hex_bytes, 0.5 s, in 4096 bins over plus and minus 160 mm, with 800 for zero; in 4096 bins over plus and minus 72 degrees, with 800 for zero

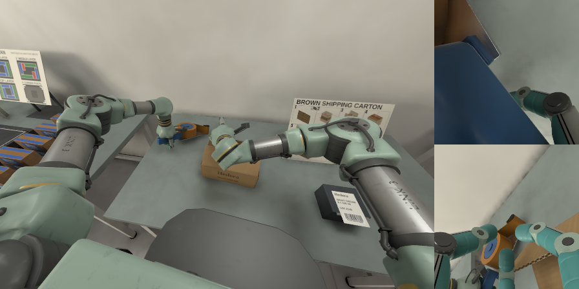R 17 399 485, -7 37 93, 3 93 -37, 24, tips 0 -20 147, 17 10 146, -17 10 147. L -261 573 545, -9 99 -7, 62 0 -79, 20, tips 0 0 135, -24 17 87, 20 12 102. Base. Head 14 45. Camera 591, 0 71 70, 100 0 0

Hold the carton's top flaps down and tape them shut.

8108087E77FE7EE807D4D8008008008008008008008008007677A049F85B8738B1F7C8007F57F18288127EC7D07E481A800800800800800
